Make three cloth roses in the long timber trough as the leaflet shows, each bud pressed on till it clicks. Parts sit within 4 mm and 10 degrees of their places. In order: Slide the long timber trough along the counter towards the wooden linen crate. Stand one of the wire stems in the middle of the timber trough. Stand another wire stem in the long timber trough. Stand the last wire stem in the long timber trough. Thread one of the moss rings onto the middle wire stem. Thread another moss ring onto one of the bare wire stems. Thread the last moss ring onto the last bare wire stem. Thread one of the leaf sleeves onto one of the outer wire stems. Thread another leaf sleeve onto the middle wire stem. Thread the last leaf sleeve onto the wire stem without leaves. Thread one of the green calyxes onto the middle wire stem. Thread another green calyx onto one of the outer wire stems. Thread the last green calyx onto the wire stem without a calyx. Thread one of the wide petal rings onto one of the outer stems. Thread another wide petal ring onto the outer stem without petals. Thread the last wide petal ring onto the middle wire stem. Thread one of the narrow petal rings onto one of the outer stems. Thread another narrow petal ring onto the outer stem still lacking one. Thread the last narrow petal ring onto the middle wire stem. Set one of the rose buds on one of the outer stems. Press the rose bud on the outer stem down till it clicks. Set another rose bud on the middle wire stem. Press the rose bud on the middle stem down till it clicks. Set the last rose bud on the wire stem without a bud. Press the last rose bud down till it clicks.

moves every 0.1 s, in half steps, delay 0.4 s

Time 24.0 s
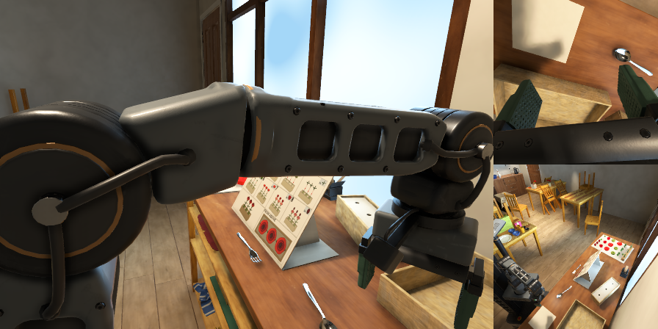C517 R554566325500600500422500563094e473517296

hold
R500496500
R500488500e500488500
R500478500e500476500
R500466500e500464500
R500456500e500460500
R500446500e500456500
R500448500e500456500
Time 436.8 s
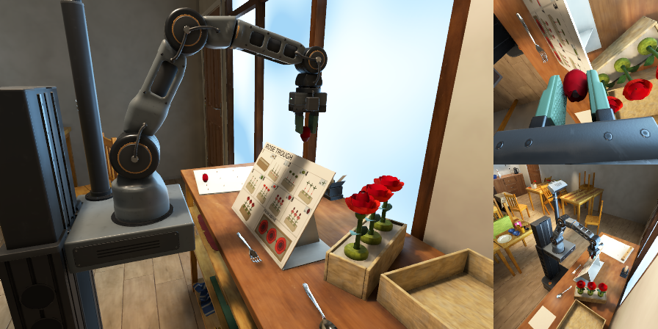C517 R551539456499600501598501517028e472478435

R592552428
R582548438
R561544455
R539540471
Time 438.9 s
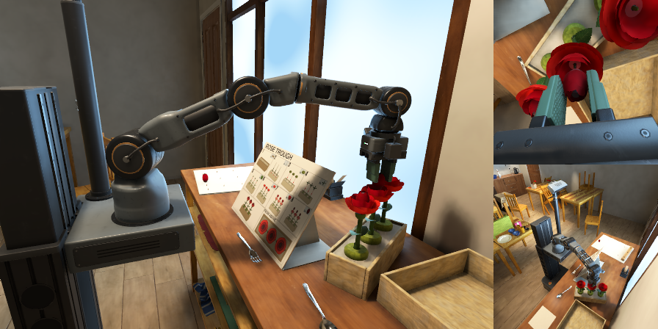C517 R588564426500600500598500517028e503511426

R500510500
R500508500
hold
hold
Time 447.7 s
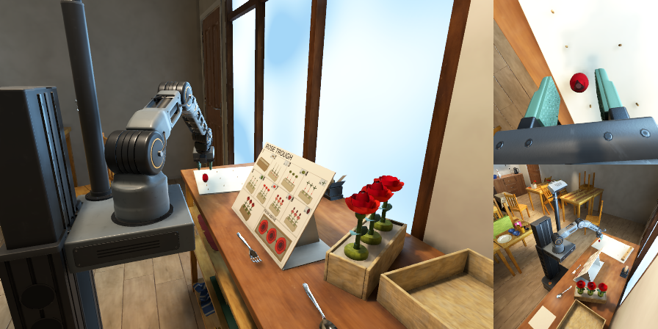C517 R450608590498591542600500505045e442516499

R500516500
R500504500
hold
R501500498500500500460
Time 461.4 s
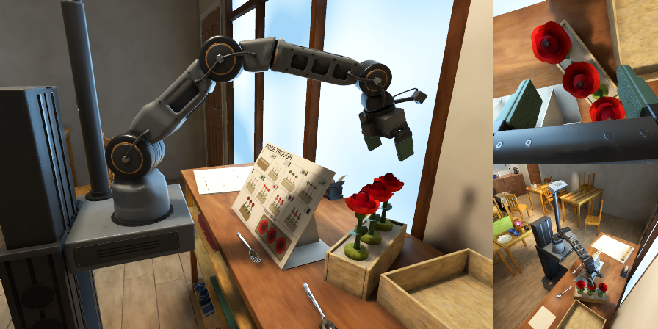C517 R594545428540591513531500405093e489491424

hold
hold
hold
hold
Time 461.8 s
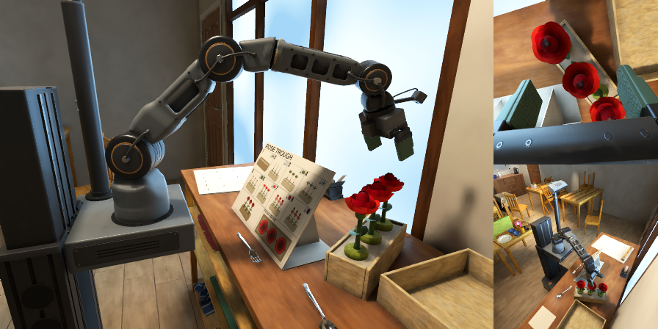C517 R594545428540591513531500405093e489491424

done
